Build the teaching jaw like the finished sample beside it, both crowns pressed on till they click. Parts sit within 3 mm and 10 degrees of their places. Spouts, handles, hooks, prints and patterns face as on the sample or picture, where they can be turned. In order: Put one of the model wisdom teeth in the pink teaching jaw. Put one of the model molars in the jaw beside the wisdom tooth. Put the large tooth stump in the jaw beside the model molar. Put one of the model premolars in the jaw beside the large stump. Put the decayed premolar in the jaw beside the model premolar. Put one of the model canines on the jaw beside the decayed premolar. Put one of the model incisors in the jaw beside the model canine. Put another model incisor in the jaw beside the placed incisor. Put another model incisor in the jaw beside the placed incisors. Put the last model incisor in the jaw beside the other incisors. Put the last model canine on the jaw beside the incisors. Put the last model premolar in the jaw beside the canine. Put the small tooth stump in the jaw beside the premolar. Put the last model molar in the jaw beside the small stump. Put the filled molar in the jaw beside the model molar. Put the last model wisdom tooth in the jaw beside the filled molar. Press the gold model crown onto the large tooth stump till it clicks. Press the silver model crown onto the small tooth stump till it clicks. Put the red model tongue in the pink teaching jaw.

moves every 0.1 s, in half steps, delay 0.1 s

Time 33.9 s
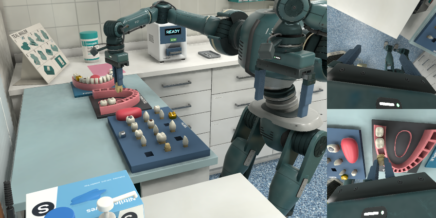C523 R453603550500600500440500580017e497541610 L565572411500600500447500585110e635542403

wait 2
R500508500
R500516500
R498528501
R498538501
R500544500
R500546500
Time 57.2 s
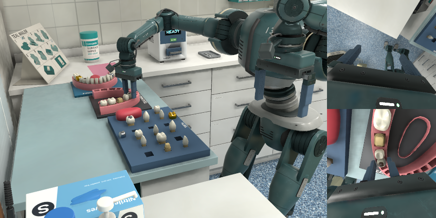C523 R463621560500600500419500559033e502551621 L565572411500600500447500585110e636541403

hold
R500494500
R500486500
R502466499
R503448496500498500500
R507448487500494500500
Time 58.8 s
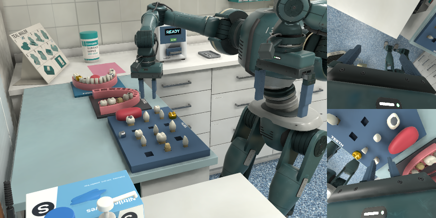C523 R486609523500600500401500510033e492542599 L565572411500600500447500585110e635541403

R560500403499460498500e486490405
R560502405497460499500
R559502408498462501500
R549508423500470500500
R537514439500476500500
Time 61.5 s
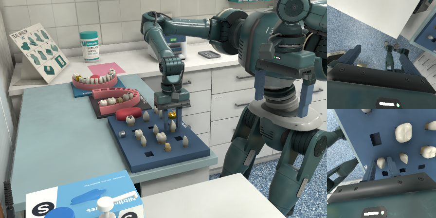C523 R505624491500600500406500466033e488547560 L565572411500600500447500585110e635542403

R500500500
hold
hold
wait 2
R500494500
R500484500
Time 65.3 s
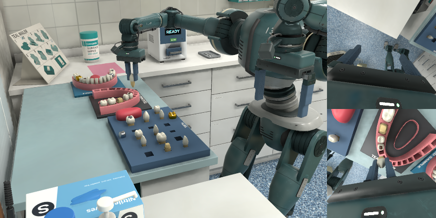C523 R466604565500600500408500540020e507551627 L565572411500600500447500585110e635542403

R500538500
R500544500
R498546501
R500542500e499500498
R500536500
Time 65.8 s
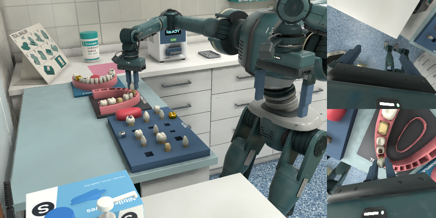C523 R465614565500600500408500540020e506553627 L565572411500600500447500585110e635542403

R499526498
R500526500500502500500
R500522500
R500518500
R500514500
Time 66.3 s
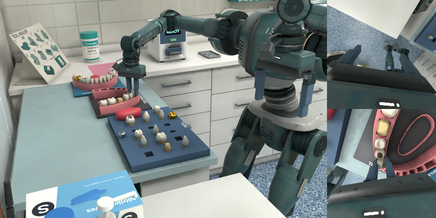C523 R465621565500600500409500541020e506553626 L565572411500600500447500585110e635542403

hold
R500510500
R500504500
hold
hold
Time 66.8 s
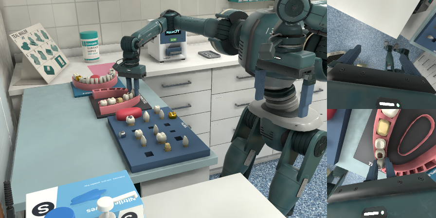C523 R465621565500600500409499541020e506553626 L565572411500600500447500585110e635542403

hold
R500500500
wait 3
R500500500500500500510
R500500500500500500509
hold
hold
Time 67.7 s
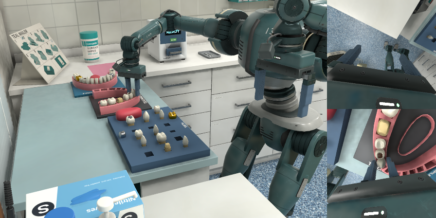C523 R465621565500600500409500541030e506553626 L565572411500600500447500585110e635542403

R500498500
R500494500
R500480500
R500458500
R502446495500498500500
R504452482500496500500
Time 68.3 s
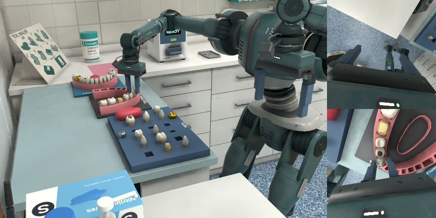C523 R465618565500600500409500541029e506552627 L565572411500600500447500585110e635542403

R506468465500492500500
R510486444500486500500
R514496422500482500500
R516500404502478499500e456472428
R516500393500476500500e456472419
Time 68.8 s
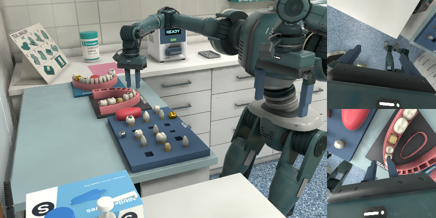C523 R467609553499600500405499532029e501549620 L565572412500600500447500585110e635542403

R519500389500476500500e459476413
R520500386499476498500e463480404
R521500388499474498500
R520500386498474501500
R519500389498476501500
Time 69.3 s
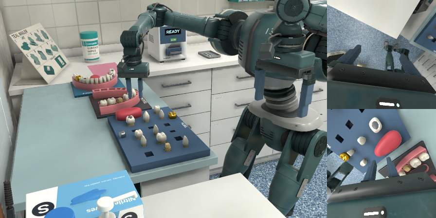C523 R472609525500600501401500510029e491543596 L565572411500600500447500585110e635542403

R520500391498476501500
R520500391498474501500
R521500388500474500500
R521498388500474500500e511500391
R520500391498476501500
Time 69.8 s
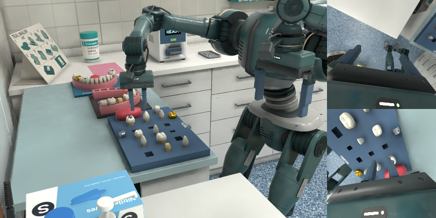C523 R477609496500600500401500487029e488543569 L565572411500600500447500585110e635542403

R516502397498478501500
R516508409498480501500
R511514430498484501500
R508518452498488501500
R504520475
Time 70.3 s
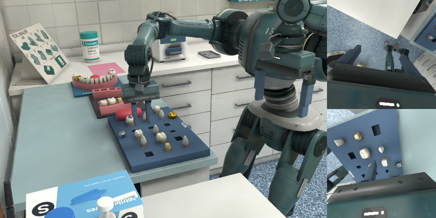C523 R482610471500600500405500468029e494546544 L565572411500600500447500585110e635542403

R500518488
R498516496500498500500
R500510500
R500506500
hold
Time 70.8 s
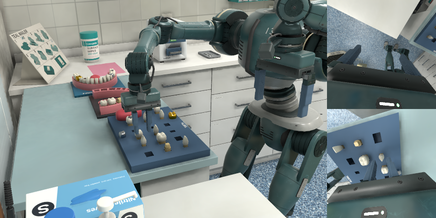C523 R482615467500600500406500465029e495549540 L565572411500600500447500585110e635542403

hold
hold
R499506503500502500500
R499516503
R498532501
R497540499
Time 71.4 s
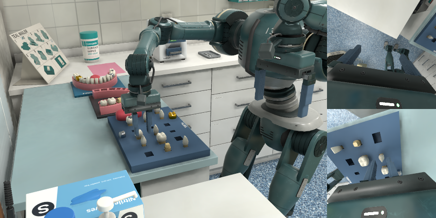C523 R482616467500600500406500466029e495550540 L565572411500600500447500585110e635542403

R500536500
R500522500
R500510500
hold
hold
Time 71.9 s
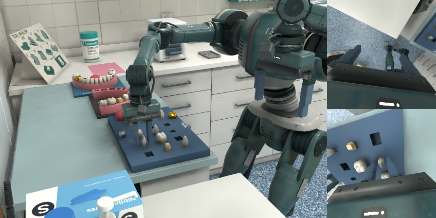C523 R482624467500600500406500466029e495554539 L565572411500600500447500585110e635542403

R500500500500502500471
hold
hold
hold
R500498500
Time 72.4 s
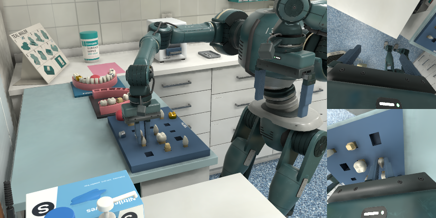C523 R482624467500600500406500466016e495554539 L565572411500600500447500585110e635542403

R500492500
R500482500
R500458500
R501434502
R499420507
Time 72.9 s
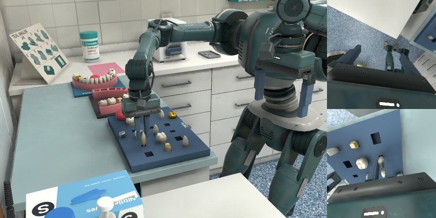C523 R482617467500600500406500466016e495552540 L565572411500600500447500585110e635542403

R498416517500502500500
R495434537500506500500
R492458559500508500500e483464560
R487480585502512499500
R484492603502514499500
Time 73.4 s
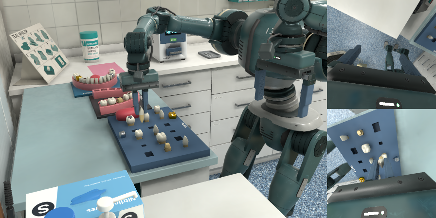C523 R480601477499600500404499470016e493541548 L565572411500600500447500585110e635542403

R482500613502516499500
R481500615500516500500
R483502614499516498500
R483500614502516499500
R484500616502516499500
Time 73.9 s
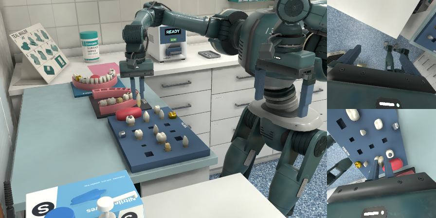C523 R476601506500600499401500485016e489539577 L565572411500600500447500585110e635542403

R481500615502516499500e520504606
R481500615502516499500
R484500616502516499500
R484502616500516500500
R481500615500516500500
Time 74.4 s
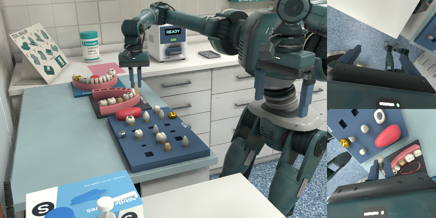C523 R472601537500600500400500499016e494542605 L565572411500600500447500585110e635542403

R482500613502516499500
R485500609502514499500
R487502596502512499500
R488502577500510500500
R491506553501508502500
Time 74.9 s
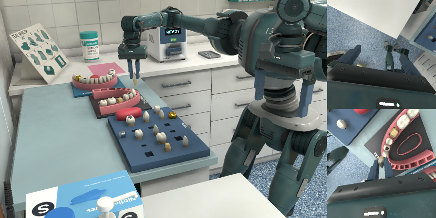C523 R468601564500600500401500512016e506550627 L565572412500600500447500585110e635542403

R496510530
R498512513502502499500
R499510503
R499508498
hold
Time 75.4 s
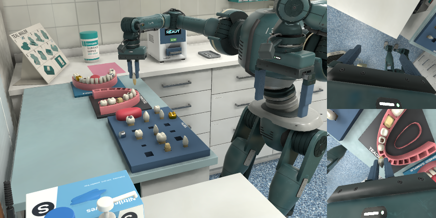C523 R467603570500600500401500515016e510553631 L565572411500600500447500585110e635542403

R500502500
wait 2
R500508500
R500516500
R500528500
R500538500500498500500
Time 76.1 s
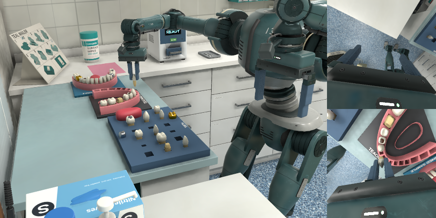C523 R467605570500600500401500515016e510553631 L565572411500600500447500585110e635542403

R500546500
R500546500
R500542500
R500536500
R500528500
